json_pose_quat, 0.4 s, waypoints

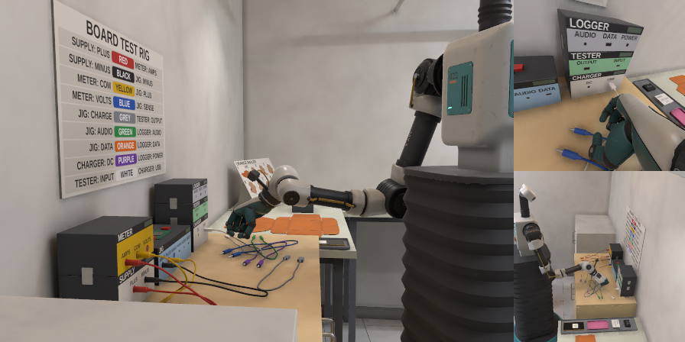R 528 -342 905, 38 22 -90, 51 -86 0, 10, tips 17 29 106, 17 65 108, 6 43 74, -10 40 66, -21 39 59. Base. Camera 666 864 1198, -16 -98 -8, -99 17 -1
{"arm": {"position": [0.528, -0.342, 0.905], "rotation": [0.058, -0.939, -0.259, -0.218], "gripper": 0.010, "thumb": [0.017, 0.029, 0.106], "index": [0.017, 0.065, 0.108], "middle": [0.006, 0.043, 0.074], "ring": [-0.010, 0.040, 0.066], "little": [-0.021, 0.039, 0.059]}, "base": [0.000, 0.000, 0.000]}

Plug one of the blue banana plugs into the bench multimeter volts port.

{"arm": {"position": [0.559, -0.330, 0.866], "rotation": [0.071, -0.925, -0.306, -0.213], "gripper": 0.011, "middle": [0.006, 0.043, 0.073], "little": [-0.021, 0.039, 0.060]}}
